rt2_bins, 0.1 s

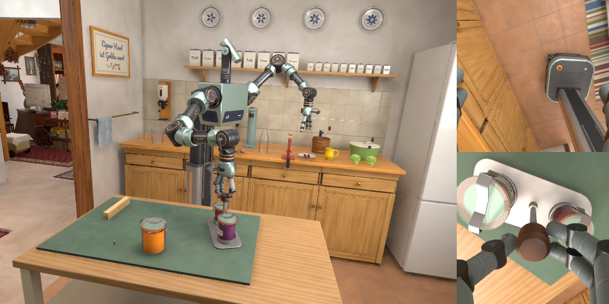R 450 -578 171, 0 0 -100, -92 40 0, 28, tips 0 -23 145, 12 21 146, -12 22 146. L 461 373 344, 0 0 -100, 0 -100 0, 126, tips 0 75 145, 12 -74 147, -12 -74 147. Base. Camera 998 -1461 604, -51 83 -24, 84 53 5

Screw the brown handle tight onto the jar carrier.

0 128 128 128 128 128 117 207 128 132 127 128 127 128 128 127 128 128 128 128 128 128 128 0 128 128 128 128 128 128 128 128 128 128 128 128
